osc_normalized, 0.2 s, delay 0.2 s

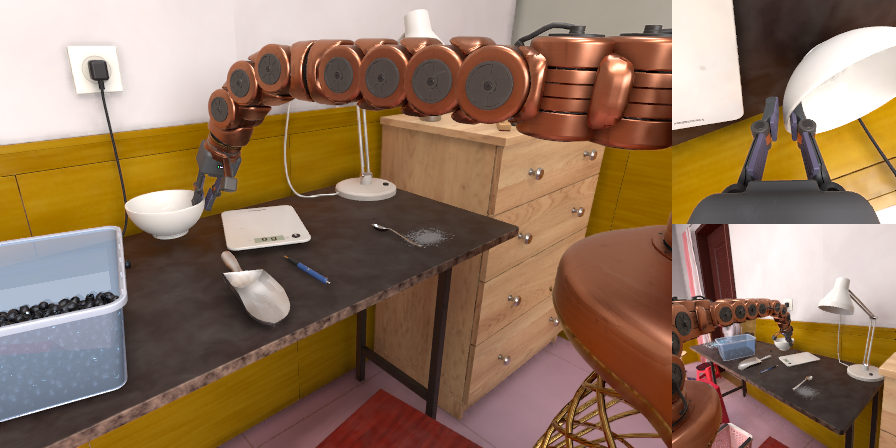R 699 558 84, 37 32 -87, -16 95 29, 12. Camera -219 633 390, 86 -35 -37, -37 -93 0

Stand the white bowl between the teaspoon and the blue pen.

[-0.038, -0.068, 0.069, 0.000, 0.000, 0.000, 1.00]
